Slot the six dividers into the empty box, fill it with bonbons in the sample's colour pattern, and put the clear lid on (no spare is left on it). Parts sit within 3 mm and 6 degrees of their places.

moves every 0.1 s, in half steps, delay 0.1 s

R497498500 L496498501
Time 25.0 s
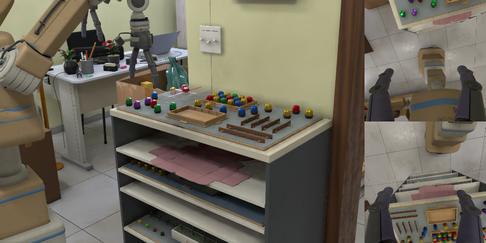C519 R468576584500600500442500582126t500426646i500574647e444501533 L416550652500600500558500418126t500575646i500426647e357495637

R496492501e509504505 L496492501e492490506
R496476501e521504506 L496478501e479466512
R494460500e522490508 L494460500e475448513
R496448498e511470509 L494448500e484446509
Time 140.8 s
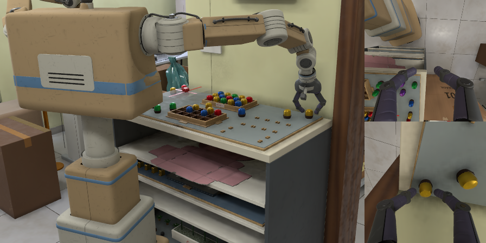C519 R615626637519591536412500548029t500477646i500523647e564540575 L400590681500600500422500563035t500526647i500475646e348504678

Rt500506500i500494500
Rt500502499i500497499
Rt500504498i500492497
R496482498t500504498
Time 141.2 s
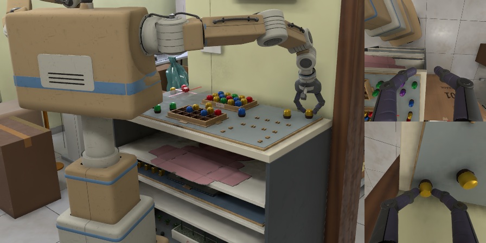C519 R616626637519591536412500548023t500480646i500520647e564540575 L400590681500600500422500563035t500526647i500475646e348504678

R493460498t500506498
R480442498500498500500
R462442498500494500500
R435454500500490500500i500493498
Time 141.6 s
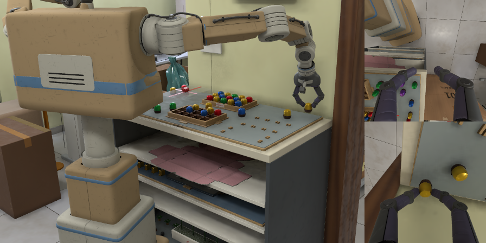C519 R612617637519591536412500547021t500481646i500519646e565535571 L400590681500600500422500563035t500526647i500475646e348504678

R406474500500486500500
R391490501500482500500
R385496503500480500500
R382500503500480500500
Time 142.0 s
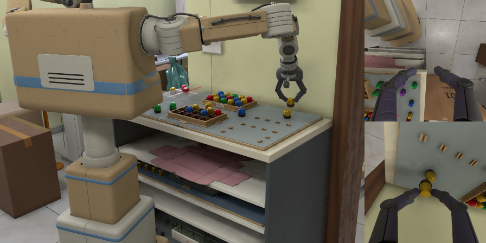C519 R592614637515591538407501536021t500481646i500519646e566534560 L400590681500600500422500563035t500526647i500475646e348504678

R385498503500482503500
R385498500500482503500
R383498501498480501500
R383500501500480500500
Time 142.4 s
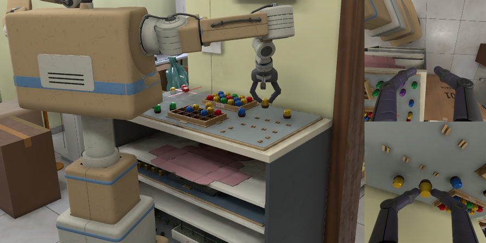C519 R568614638510591539403501524021t500481646i500519646e566535558 L400590681500600500422500563035t500526647i500475646e348504678

R383498504501480502500e499490527
R386498502500482503500
R383498501498480501500
R388500500498480501500
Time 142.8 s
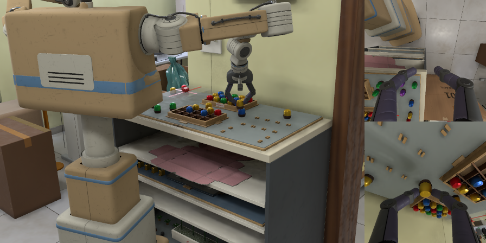C519 R545614638505591540401501511021t500481646i500519646e565533565 L400590681500600499422500563035t500526647i500475646e348504678

R392498502501482502500
R408498502501486502500e487488563
R432498500498488501500e487486553
R457496499498492501500
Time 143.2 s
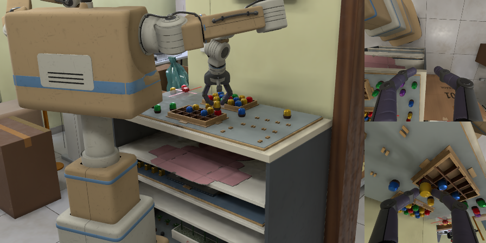C519 R526614639500591541400501500021t500481646i500519646e563530577 L400590681500600500422500563035t500526647i500475646e348504678

R480496498
hold
hold
hold
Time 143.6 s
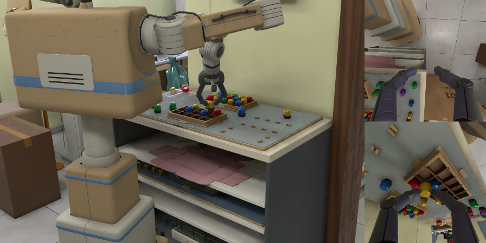C519 R524614639499591541400500499021t500481646i500519646e563530579 L400590681500600500422500563035t500526647i500475646e348504678

hold
hold
R502498499
hold
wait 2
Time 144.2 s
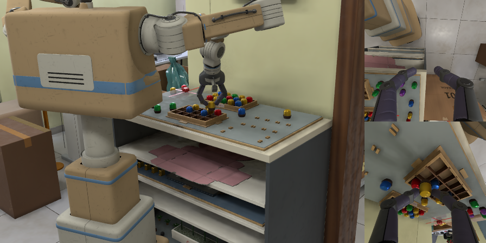C519 R524614639499591540400500498021t500481646i500519646e563530578 L400590681500600500422500563035t500526647i500475646e348504678

R497516497
R497534497
R497540497
R499532498
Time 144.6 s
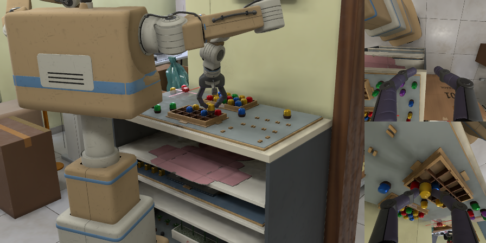C519 R524619639499592540400500499021t500481646i500519646e563534579 L400590681500600500422500563035t500526647i500475646e348504678

R500526497
R500518497
R499508498
hold
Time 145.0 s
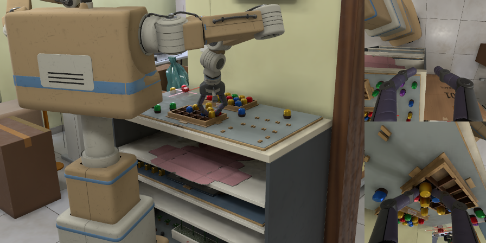C519 R524625639499591540400500499021t500481646i500519646e563537579 L400590681500600500422500563035t500526647i500475646e348504678

hold
R499498498
Rt500504499i500495499
Rt500501500i500498500
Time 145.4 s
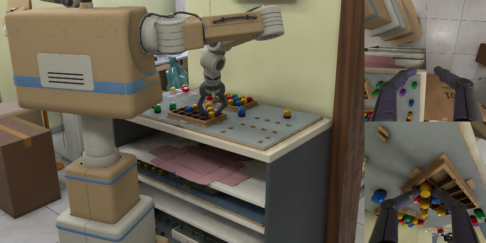C519 R524625639499591541400500498021t500481646i500519647e563537579 L400590681500600500422500563035t500526647i500475646e348504678

Rt500499500i500501500
Rt500497500i500503500
Rt500496500i500503500
Rt500497500
hold
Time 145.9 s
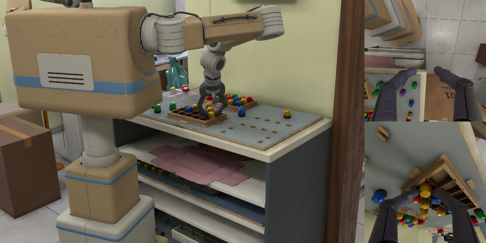C519 R524625639499591540400500499027t500478646i500522647e563537579 L400590681500600500422500563035t500526647i500475646e348504678

Rt500497500
R499494498
R499480498
R497464500
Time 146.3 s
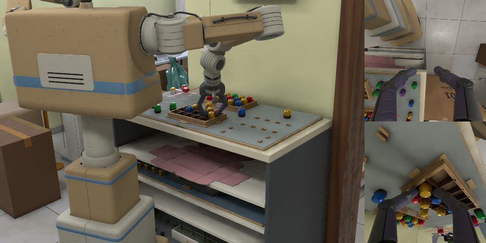C519 R524624639499591540400500499030t500476646i500523647e563536579 L400590681500600500422500563035t500526647i500475646e348504678

R498462507497500500500
R498470523492500499500i500501500
R500484550483500499500e473470567
R499492574476500499500e456470594
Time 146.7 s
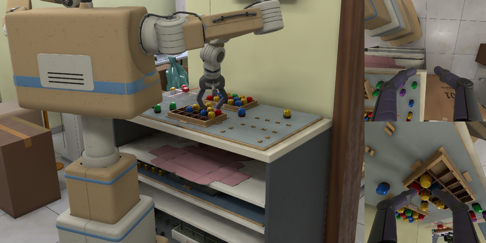C519 R524618642499593537400500498031t500476646i500523647e561531585 L400590681500600500422500563035t500526647i500475646e348504678

R499494592469500500500e438472612
R499496598466500500500
R497496599467500499500
R497498586470500499500
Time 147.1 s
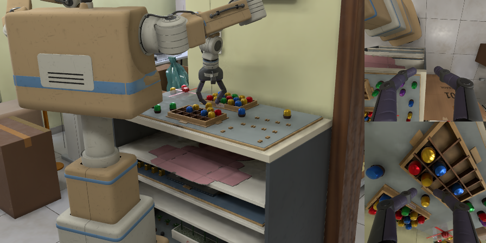C519 R524618661499599515400500498031t500475646i500524647e545527609 L400590681500600500422500563035t500526647i500475646e348504678

R497496565477500498500
R500494547486500499500
R501496523
hold
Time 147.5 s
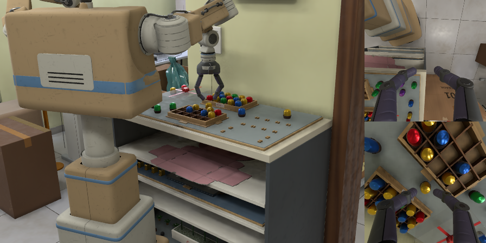C519 R524618673500600500400500498031t500475646i500524647e529529622 L399590681500600500422500563035t500526647i500475646e348504678

hold
hold
hold
hold
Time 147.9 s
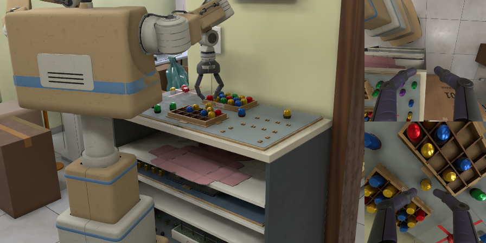C519 R524618673500600500400500498031t500475646i500524647e529529622 L399590681500600499422500563035t500526647i500475646e348504678

R502498496
hold
R500498494
hold
hold
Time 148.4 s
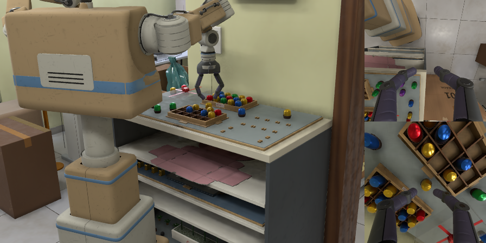C519 R524618673500600500400500498031t500475646i500524647e529529622 L399590681500600499422500563035t500526647i500475646e348504678

hold
R499514496t500498500i500502499
R497530497
R497534497i500502500
R497528497
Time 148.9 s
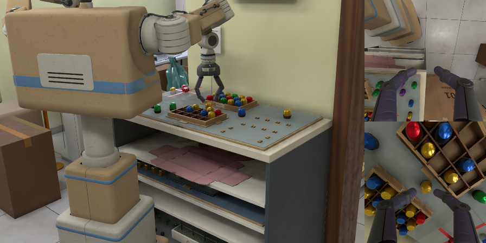C519 R524622673500600500400500498034t500474646i500525646e529532622 L399590681500600500422500563035t500526647i500475646e348504678

R499516496
hold
hold
R500496497
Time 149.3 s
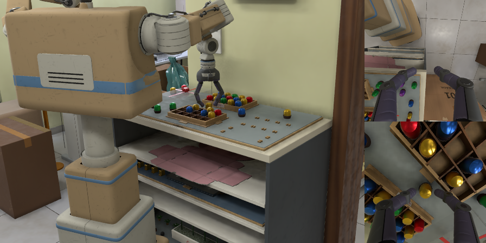C519 R523625673500600500400500498035t500474646i500526647e529534623 L399590681500600500422500563035t500526647i500475646e348504678

Rt500504500i500495500
hold
Rt500504500i500495500
Rt500504500i500495500
Rt500504500i500495500
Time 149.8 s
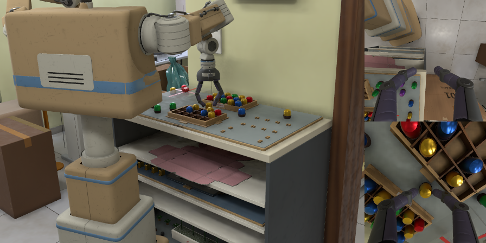C519 R523625673500600500400500498026t500478646i500521647e529534623 L399590681500600499422500563035t500526647i500475646e348504678

Rt500501501i500499500
Rt500502499i500495498
Rt500503498i500492497
R500494494t500505498i500492497
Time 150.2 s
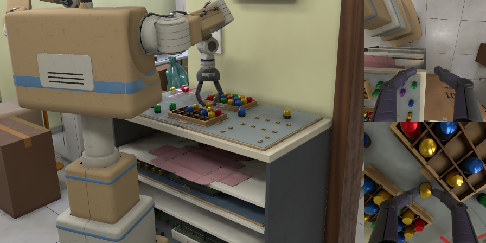C519 R523625673500600500400500498024t500479646i500520647e529534623 L399590681500600499422500563035t500526647i500475646e348504678

R499472496i500493498
R495450494
R478444480
R459450464
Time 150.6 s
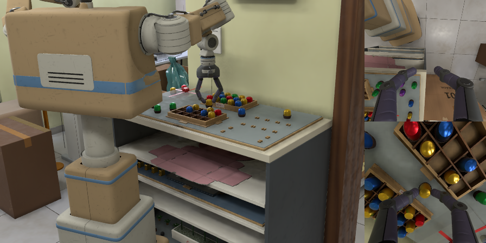C519 R523619673500600501400500498022t500480646i500519646e530529621 L399590681500600499422500563035t500526647i500475646e348504678

R438468445e517472483
R422488435e508474488
R415498430e500482494
R419500432
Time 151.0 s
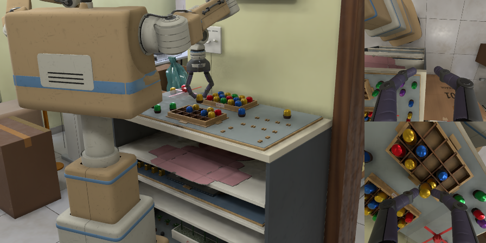C519 R509614662501600501400501498022t500480646i500519646e533523618 L399590681500600499422500563035t500526647i500475646e348504678

R434500443
R454500461
R476500478
hold
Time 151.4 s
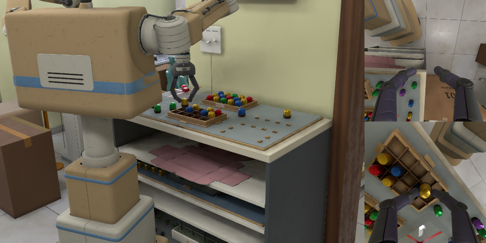C519 R497614652501600501400501498022t500480646i500519646e533523618 L399590681500600499422500563035t500526647i500475646e348504678

R500498497498500501500
hold
hold
R497516497
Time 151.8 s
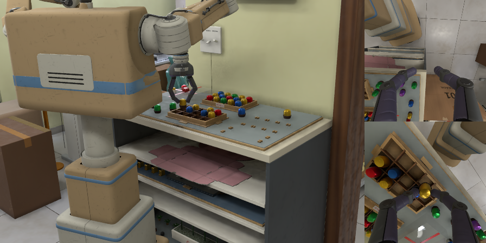C519 R497614652500600500400500498022t500480646i500519646e533523618 L399590681500600499422500563035t500526647i500475646e348504678

R497534497
R499538498
R499534498
R500524497
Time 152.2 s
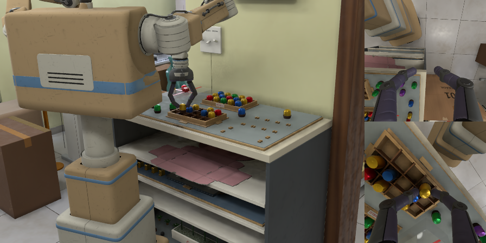C519 R497621652500600500400500498022t500480646i500519646e532528620 L399590681500600499422500563035t500526647i500475646e348504678

R500518497
R500508497
R500502497
hold
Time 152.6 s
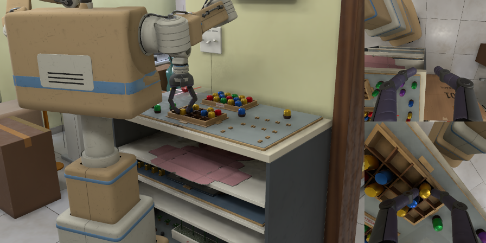C519 R497625652500600500400500498022t500480646i500519646e532530620 L399590681500600500422500563035t500526647i500475646e348504678

hold
Rt500502499i500497499
Rt500499500i500499500
Rt500498500i500502500
Rt500497500i500503500
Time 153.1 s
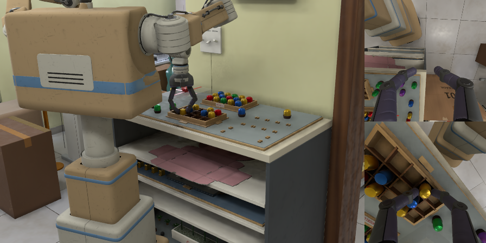C519 R497625652500600500400500498024t500479645i500519646e532530620 L399590681500600499422500563035t500526647i500475646e348504678

Rt500498500
Rt500499500i500502500
R500486497i500502500
R500468497
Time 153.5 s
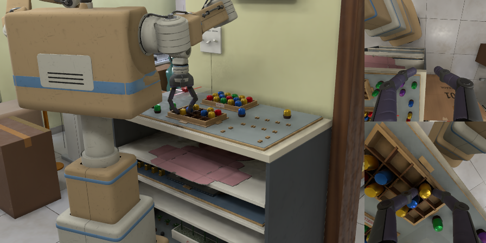C519 R497624652500600500400500498029t500477646i500522646e532530620 L399590681500600499422500563035t500526647i500475646e348504678

R507460496
R522468495
R548482491e529482476
R579490488503500500500
